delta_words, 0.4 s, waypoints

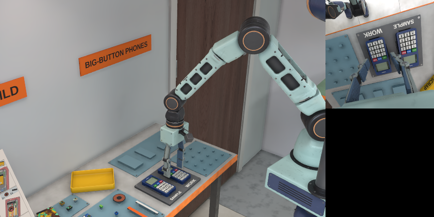R 44 856 1226, -1 100 -1, -62 -1 -78, 68. Base. Camera 898, 0 44 90, 100 0 0

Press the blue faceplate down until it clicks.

R left 14 up 2 away 11 B500500500
